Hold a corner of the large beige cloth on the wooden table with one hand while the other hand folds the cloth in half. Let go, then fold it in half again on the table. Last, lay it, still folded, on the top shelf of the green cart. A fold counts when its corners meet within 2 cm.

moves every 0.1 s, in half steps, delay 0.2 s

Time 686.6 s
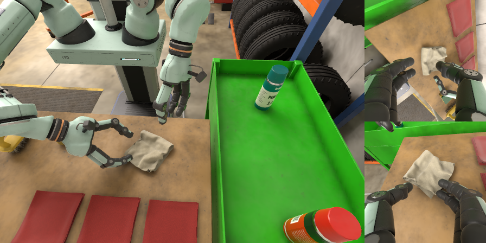C554 R444628321570570514501518402060t500458677i515541678m485540678e327581368 L482605337480591465455459420050t500537676i515464678m485464678e529496430

R501500509
R495500502
R489498495
R483496493
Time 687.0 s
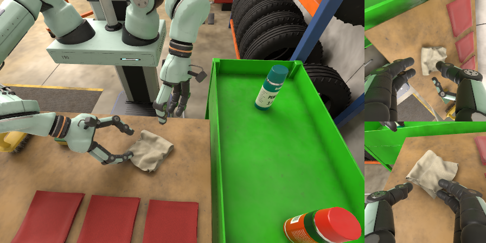C554 R444628323570570513501518402060t500458677i515541678m485540678e325582368 L482605337480591465455459420050t500537676i515464678m485464678e529496430

R481494494
R478498499
R478502506
R479504513
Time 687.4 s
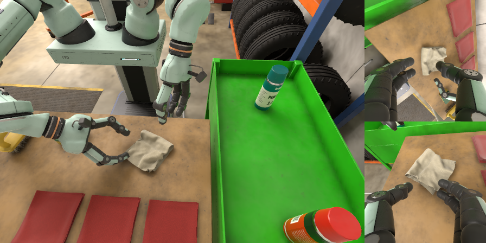C554 R441627322570570513501518402060t500458677i515541678m485540678e323582369 L482605337480591465455459420050t500537676i515464678m485464678e529496430

R484504517
R493504517
R502502512
R509502508
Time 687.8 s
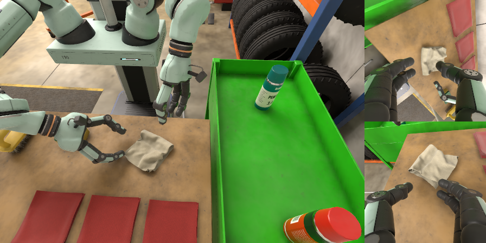C554 R437628325570570513501518402060t500458677i515541678m485540678e318583370 L482605337480591465455459420050t500537676i515464678m485464678e529496430

R513502506
R515502504
R517502505
R517502505
